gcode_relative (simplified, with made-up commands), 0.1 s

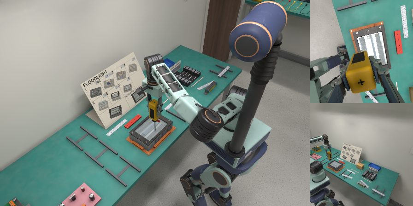R 305 276 245, 0 0 -100, 98 20 0, 41. Base. Camera -361 816 1112, 56 -46 -69, -64 -77 -1

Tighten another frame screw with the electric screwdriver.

G91 G1 X-3.2 Y17.3 Z0.3 A0.0 B0.1 C-0.5 S31.4
